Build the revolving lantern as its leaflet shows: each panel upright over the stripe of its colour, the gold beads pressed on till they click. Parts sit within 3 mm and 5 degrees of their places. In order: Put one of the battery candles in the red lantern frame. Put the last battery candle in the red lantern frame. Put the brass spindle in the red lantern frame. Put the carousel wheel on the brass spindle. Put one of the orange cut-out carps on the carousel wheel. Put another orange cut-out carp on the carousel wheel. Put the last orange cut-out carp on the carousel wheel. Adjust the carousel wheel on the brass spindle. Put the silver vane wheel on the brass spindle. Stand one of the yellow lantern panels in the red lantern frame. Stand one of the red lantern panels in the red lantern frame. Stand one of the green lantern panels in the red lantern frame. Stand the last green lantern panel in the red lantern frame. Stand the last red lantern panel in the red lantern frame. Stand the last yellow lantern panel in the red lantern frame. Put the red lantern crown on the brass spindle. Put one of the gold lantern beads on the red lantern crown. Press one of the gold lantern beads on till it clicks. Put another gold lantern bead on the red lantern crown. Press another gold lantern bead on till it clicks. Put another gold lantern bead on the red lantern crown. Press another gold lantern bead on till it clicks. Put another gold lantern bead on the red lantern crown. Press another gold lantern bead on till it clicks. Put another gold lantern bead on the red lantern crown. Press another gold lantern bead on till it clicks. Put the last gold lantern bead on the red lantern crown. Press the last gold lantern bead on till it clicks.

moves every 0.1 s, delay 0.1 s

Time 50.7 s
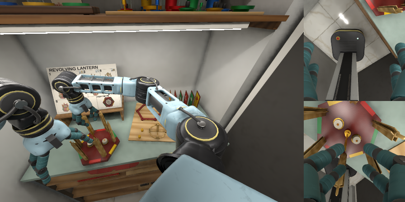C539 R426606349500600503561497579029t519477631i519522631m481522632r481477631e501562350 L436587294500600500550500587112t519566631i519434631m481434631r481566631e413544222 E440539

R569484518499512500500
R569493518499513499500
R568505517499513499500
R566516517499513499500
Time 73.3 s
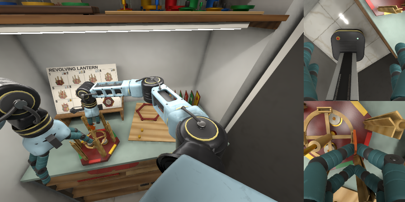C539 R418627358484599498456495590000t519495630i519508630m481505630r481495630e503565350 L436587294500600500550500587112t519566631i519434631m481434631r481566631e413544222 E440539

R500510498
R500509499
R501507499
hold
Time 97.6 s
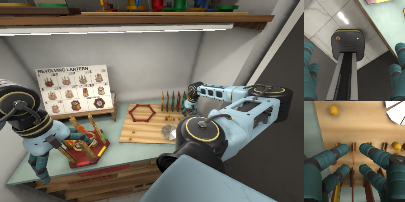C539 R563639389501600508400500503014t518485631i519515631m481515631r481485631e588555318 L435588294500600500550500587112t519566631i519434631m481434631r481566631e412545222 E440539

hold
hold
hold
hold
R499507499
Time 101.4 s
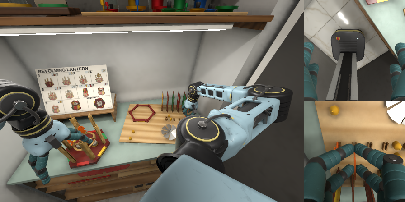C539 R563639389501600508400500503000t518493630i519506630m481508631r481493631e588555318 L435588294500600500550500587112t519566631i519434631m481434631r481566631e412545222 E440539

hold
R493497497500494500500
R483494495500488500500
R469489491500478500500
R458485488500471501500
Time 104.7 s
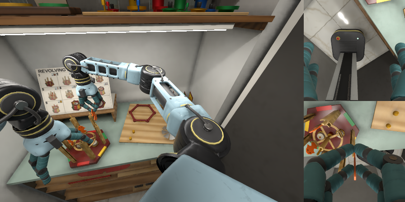C539 R424597355503599490598499520000t518493630i519506630m481508631r481493631e495553347 L436588294500600500550500587112t519566631i519434631m481434631r481566631e413545222 E440539

R472568493501480502500
R480566495501485502500
R488555497
R494542498501495501500
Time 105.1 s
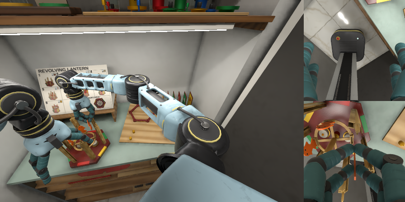C539 R414617353505599491591499542000t518493630i519506630m481508631r481493631e486561341 L436588294500600500550500587112t519566631i519434631m481434631r481566631e413545222 E440539

R498526499
R501514499
hold
hold
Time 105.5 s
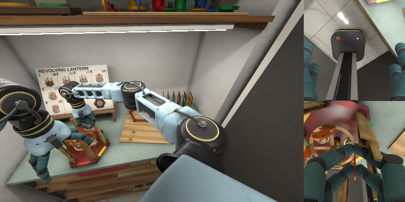C539 R413625353505600492589500545000t518493630i519506630m481508631r481493631e485564340 L436588294500600500550500587112t519566631i519434631m481434631r481566631e413545222 E440539

hold
hold
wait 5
R502502498
R502506498501500500500
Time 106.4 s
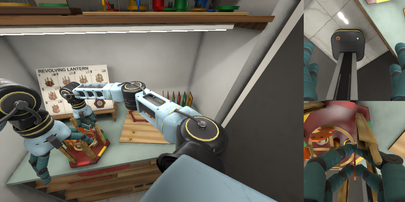C539 R413626353504600492590500544000t518493630i519506630m481508631r481493631e486564340 L436588294500600500550500587112t519566631i519434631m481434631r481566631e413545222 E440539

R502509498
R501510498
R501510498
R501509498
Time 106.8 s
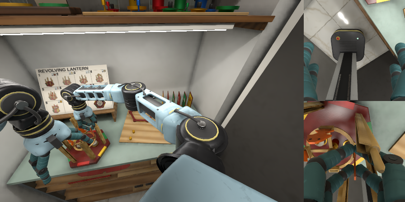C539 R413629353505600492590499544000t518493630i519506630m481508631r481493631e486565340 L436588294500600500550500587112t519566631i519434631m481434631r481566631e413545222 E440539

R501506498
hold
hold
hold
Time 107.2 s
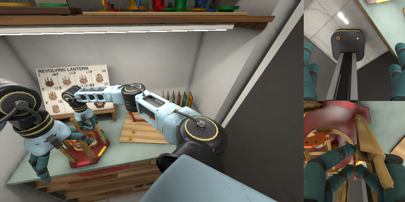C539 R413631353505600493590499544000t518493630i519506630m481508631r481493631e486566340 L436588294500600500550500587112t519566631i519434631m481434631r481566631e413545222 E440539

hold
hold
Rt500500499i500499499m500497498r500503498
Rt500497500i500503500m500501499r500499499
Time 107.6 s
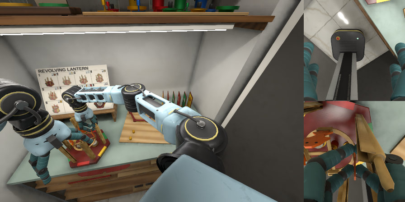C539 R413631353505600493590499544000t518493630i519506630m481508631r481493631e486566340 L436588294500600500550500587112t519566631i519434631m481434631r481566631e413545222 E440539

Rt500495501i500506501m500504500r500495500
Rt500495501i500506501m500504500r500494500
Rm500504501
Rm500502500
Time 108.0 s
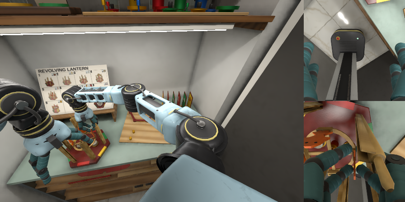C539 R413631353504600493590499544007t518488631i519511631m481512631r481488631e486566340 L436588294500600500550500587112t519566631i519434631m481434631r481566631e413545222 E440539

R501491499r500499500
R502481499
R503465499
R506451500t500498500i500502500m500502500r500498500
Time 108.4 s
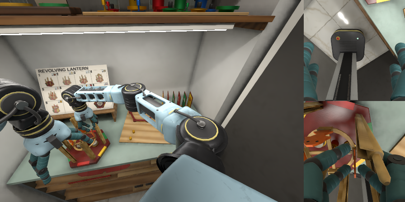C539 R414628353504600493590499544010t518487631i519513631m481513631r481487631e486564341 L436588294500600500550500587112t519566631i519434631m481434631r481566631e413545222 E440539

R516448505501501500500
R530453511502501500500
R545472518502501500500
R556492523502502501500
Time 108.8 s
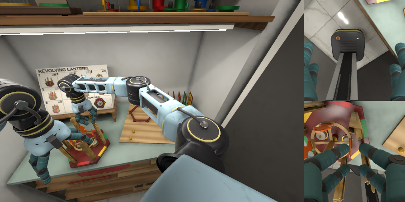C539 R419613355504600494590499544013t518485631i519515631m481515631r481485631e495559347 L436588294500600500550500587112t519566631i519434631m481434631r481566631e413545222 E440539

R563508526502502501500
R566516528503502501500
R567519528503502500500
R567519528503502500500
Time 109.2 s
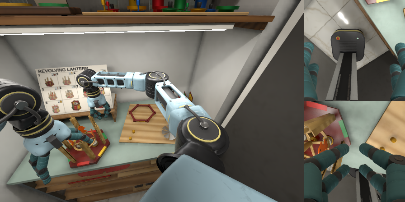C539 R437615364502600497591500542013t518485631i519515631m481515631r481485631e514560354 L436588294500600500550500587112t519566631i519434631m481434631r481566631e413545222 E440539

R567519527503502500500
R568520528503502501500
R567520528503502501500
R567520528503502501500
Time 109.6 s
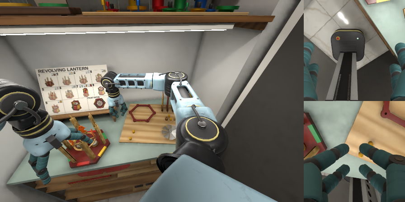C539 R460622374500600501592499540013t518485631i519515631m481515631r481485631e534561355 L436588294500600500550500587112t519566631i519434631m481434631r481566631e413545222 E440539

R567519527503502501500
R567519528504502501500
R567519528504502501500
R567519528504502501500
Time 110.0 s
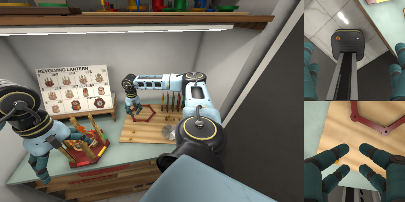C539 R478628383499600504592500538013t518485631i519515631m481515631r481485631e550559351 L436588294500600500550500587112t519566631i519434631m481434631r481566631e412545222 E440539

R566519528503502501500
R566519528503502501500
R564518527503502501500
R560516525504502501500e524496486
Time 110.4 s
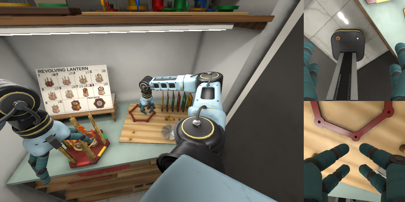C539 R498634392497600507593500536013t518485631i519515631m481515631r481485631e561557346 L435588294500600500550500587112t519566631i519434631m481434631r481566631e412545222 E440539

R550513520e519498489
R538510515503502501500
R524506509
R513503504501501500500
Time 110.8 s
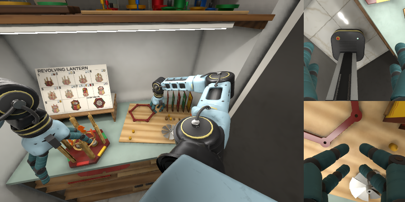C539 R513638399496599510594500534013t518485631i519515631m481515631r481485631e566555343 L435587294500600500550500587112t519566631i519434631m481434631r481566631e412544222 E440539

hold
hold
hold
hold
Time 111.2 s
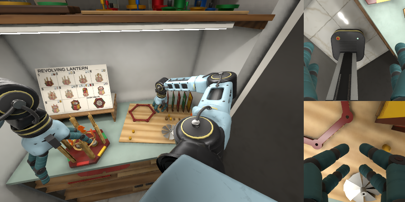C539 R515638400497599511594500534013t518485631i519515631m481515631r481485631e567555343 L435587294500600500550500587112t519566631i519434631m481434631r481566631e412544222 E440539

B501501497
B504505487
B509510470
B515515453
B519519440
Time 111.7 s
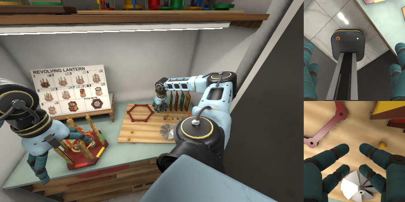C539 R514639400497599511594500534013t518485631i519515631m481515631r481485631e567555341 L435587294500600500550500587112t519566631i519434631m481434631r481566631e410545223 E440539

B521522432
B522523431
B520521435
B517518445
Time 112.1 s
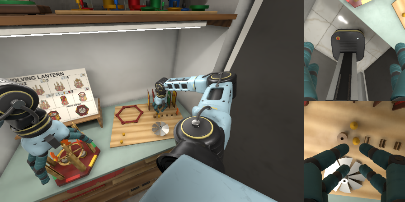C539 R515638400497599511594500534013t518485631i519515631m481515631r481485631e568555341 L435587294500600500550500587112t519566631i519434631m481434631r481566631e411544224 E440539

B513513459
B507508476
hold
hold
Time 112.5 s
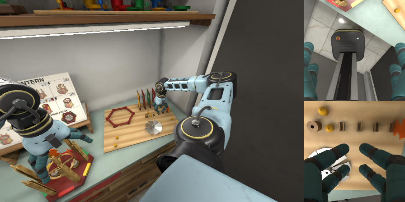C539 R515639400497599511594500534013t518485631i519515631m481515631r481485631e568555342 L436587294500600499550500587112t519566631i519434631m481434631r481566631e413544222 E440539

hold
hold
hold
R506499502
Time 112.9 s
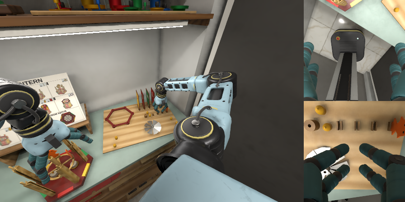C539 R515639400496599511594500534013t518485631i519515631m481515631r481485631e566555343 L435587294500600500550500587112t519566631i519434631m481434631r481566631e412544222 E440539

R515499507501501500500
R527500513502501501500
R536500518503501501500
R540500520503501501500
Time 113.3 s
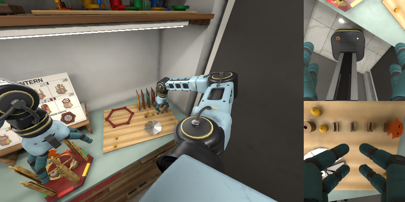C539 R520639402496599512594500533013t518485631i519515631m481515631r481485631e568554342 L435587294500600500550500587112t519566631i519434631m481434631r481566631e412544222 E440539

R540500520503502501500
R534500517
R527501513502501501500
R517500508
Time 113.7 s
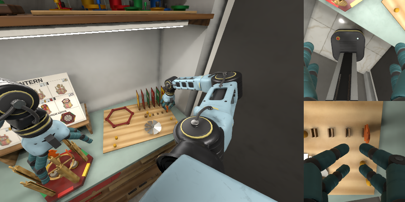C539 R531639409495599514595500532013t518485631i519515631m481515631r481485631e570554340 L435587294500600500550500587112t519566631i519434631m481434631r481566631e412544222 E440539

hold
hold
hold
hold
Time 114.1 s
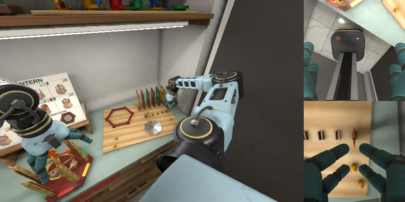C539 R534639411495599515595500532013t518485631i519515631m481515631r481485631e570554340 L435587294500600500550500587112t519566631i519434631m481434631r481566631e412544222 E440539

R500507499501501500500
R500515500
R500522500
R500523499
R500517499
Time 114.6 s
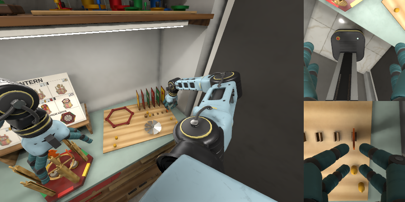C539 R534644411495599515595500531013t518485631i519515631m481515631r481485631e568555342 L435587294500600500550500587112t519566631i519434631m481434631r481566631e412544222 E440539

hold
hold
Rt500505500i500494500m500496500r500505500
hold
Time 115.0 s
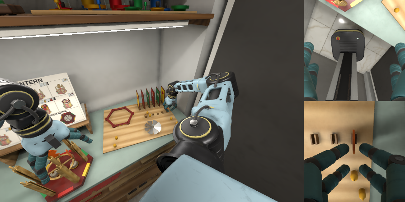C539 R534647411495599515595500531013t518485631i519515631m481515631r481485631e567555342 L435587294500600500550500587112t519566631i519434631m481434631r481566631e412544222 E440539

Rt500505500i500494500m500496500
Rt500505500i500494500m500495500r500505500
Rt500505500i500494500r500505500
Rt500503500i500498500m500495500
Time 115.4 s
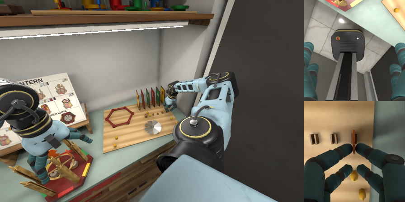C539 R534648411495599516595500531001t518491631i519508632m481510631r481491631e567555342 L435587294500600500550500587112t519566631i519434631m481434631r481566631e412544222 E440539

Rt500500499i500499499m500495500r500505500
Rt500507497i500490495m500494497r500507497
Rt500516492i500475486m500480488r500521488
Rt500525485i500464474m500468476r500532476
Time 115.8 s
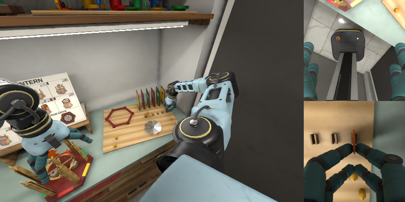C539 R534648411495599516595500531000t518493631i519507631m481507631r481494631e567555342 L435587294500600500550500587112t519566631i519434631m481434631r481566631e412544222 E440539

Rt500526483i500461470m500466473r500534473
hold
R500497498t500525484m500467475
R500490498
R498481497
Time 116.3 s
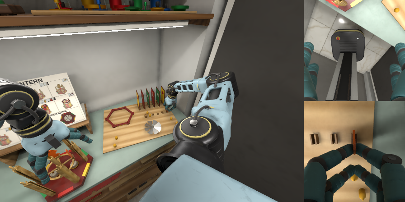C539 R534647411495599515595500531000t518494630i519506631m481505630r481496630e567555342 L435587294500600500550500587112t519566631i519434631m481434631r481566631e412544222 E440539

R485477490500503500500
R470478481500506500500
R455484472500510500500e501501500
R445490467500512500500
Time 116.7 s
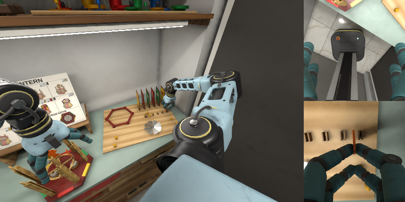C539 R527641407496599516597500526000t518494630i519506631m481505630r481496630e569554341 L435587294500600500550500587112t519566631i519434631m481434631r481566631e412544222 E440539

R440494464500513500500
R439496463500513500500
R443496464500512500500
R448497467500511500500
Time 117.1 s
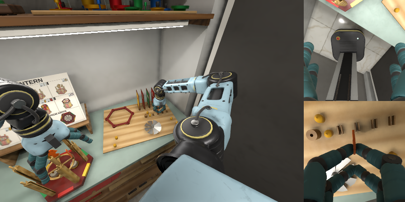C539 R507639395499599517599499511000t518494630i519506631m481505630r481496630e566555343 L435587294500600500550500587112t519566631i519434631m481434631r481566631e412544222 E440539

R458497473500509500500
R468498480500507500500
R480498487
hold
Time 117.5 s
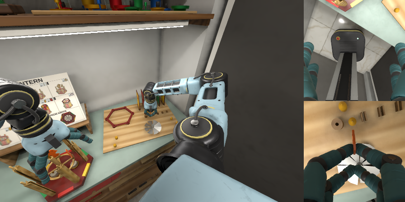C539 R497639389500599517600499504000t518494630i519506631m481505630r481496630e561557346 L435587294500600500550500587112t519566631i519434631m481434631r481566631e413544222 E440539

hold
hold
hold
B500500501
B497502509
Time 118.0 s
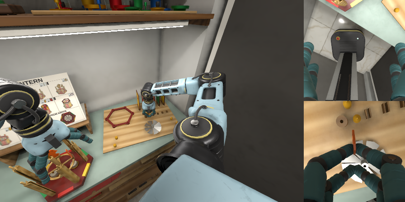C539 R496639388500599516600499503000t518494630i519506631m481505630r481496630e560557347 L435587294500600500550500587112t519566631i519434631m481434631r481566631e412544222 E440539

B492507525
B486511543
B482514557
B478516565
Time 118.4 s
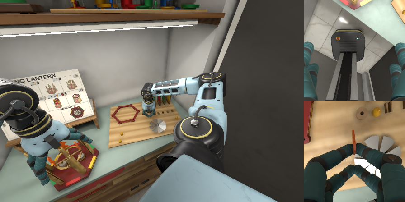C539 R496639388500599516600499503000t518494630i519506631m481505630r481496630e561557346 L435587293500600500550500587112t519566631i519434631m481434631r481566631e412544220 E440539

B477518569
B478517567
B481515559
B485511546
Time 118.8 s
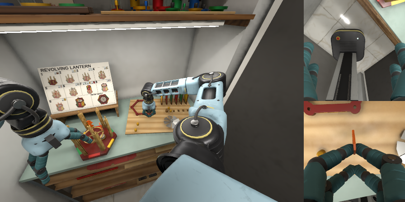C539 R496638389500599517600499503000t518494630i519506631m481505630r481496630e560557348 L436587294500600500550500587112t519566631i519434631m481434631r481566631e413544223 E440539

B491507529
hold
hold
hold
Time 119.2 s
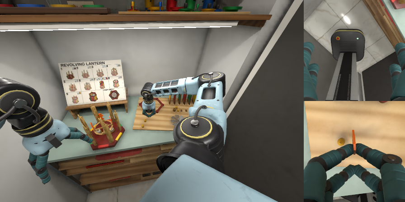C539 R496639389500599516600499503000t518494630i519506631m481505630r481496630e560557347 L435587294500600500550500587112t519566631i519434631m481434631r481566631e413544223 E440539

hold
hold
R493491493500503500500
R485485490500507500500
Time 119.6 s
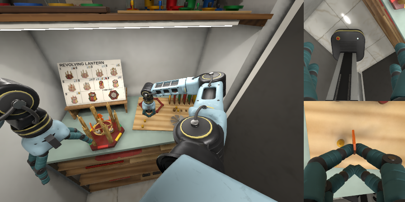C539 R496638388500599516600499503000t518494630i519506631m481505630r481496630e560557347 L435587294500600500550500587112t519566631i519434631m481434631r481566631e412544222 E440539

R472475485500513500500
R462467480500518499500
R453459474499521499500t501524485
R448454471499523499500
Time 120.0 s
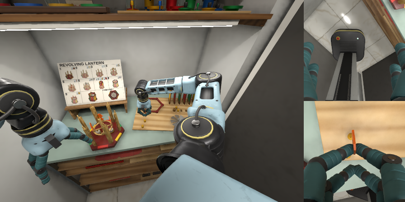C539 R486630383503599516599499487000t518494630i519506631m481505630r481496630e555558349 L435587294500600500550500587112t519566631i519434631m481434631r481566631e412544222 E440539

R447452470499524499500
R446452470499525499500
R446452470499525498500
R446452470499525498500
